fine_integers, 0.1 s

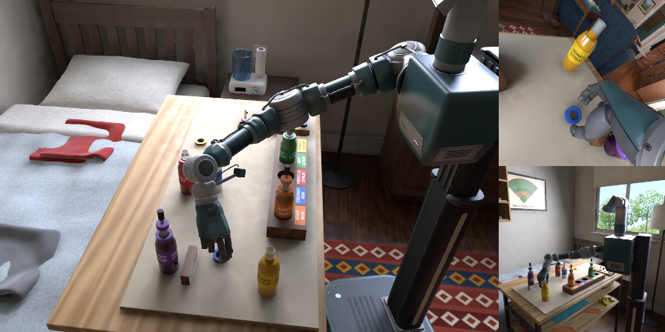R 600 98 50, 0 0 -100, -24 97 0, 51, tips 15 14 124, 24 79 125, 7 80 125, -10 40 66, -22 39 59. Base. Camera 630 845 934, -11 -77 -63, -99 13 2
59982,9801,5041,-3784,31142,-7,5106,1534,1356,12402,2381,7938,12513,653,7987,12512,-1009,3989,6586,-2169,3864,5947,0,0,0

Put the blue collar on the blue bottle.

59999,9744,3216,-3774,31144,-7,5106,1544,1331,12402,2380,7956,12515,649,8011,12507,-1011,3992,6602,-2104,3880,5880,19,6,0
